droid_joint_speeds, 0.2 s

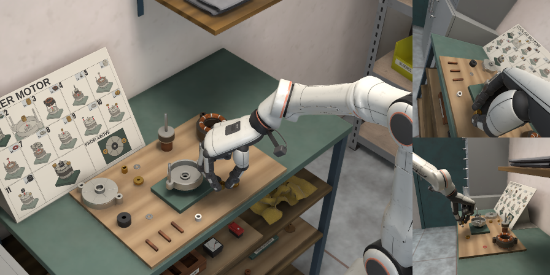R joints 19 1 125 38 49 -103, 542 -31 92, 3 2 -100, 81 58 3, 6, tips 21 50 177, 34 77 178, 9 79 177, -15 60 83, -31 58 75. Torso joints 411. Camera -165 944 1325, 46 -59 -67, -78 -63 2

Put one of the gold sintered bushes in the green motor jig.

[-0.16, 0.29, -0.61, -0.32, 0.23, 0.29, 1.00, 0.001, 0.013, -0.004, 0.000, 0.000, 0.000, 0.000, 0.000, 0.000, 0.002, 0.003, -0.006, -0.001, 0.003, -0.010, 0.000]
